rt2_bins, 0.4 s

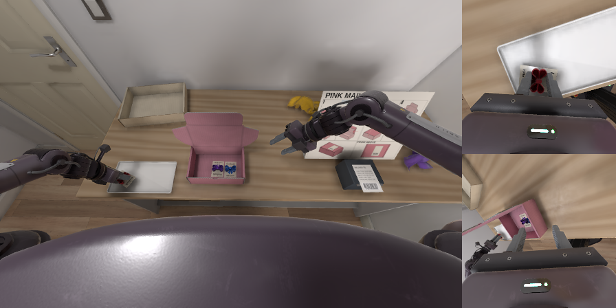R 453 -183 1029, 11 55 -83, -35 -76 -55, 55. L 391 479 886, 24 -9 -97, -38 -92 0, 30. Base. Head 0 60. Camera 121 2 1552, 50 0 -87, 0 -100 0

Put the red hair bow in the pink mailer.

0 143 148 144 169 158 117 127 137 90 158 128 127 83 190 128 128 128 128 128
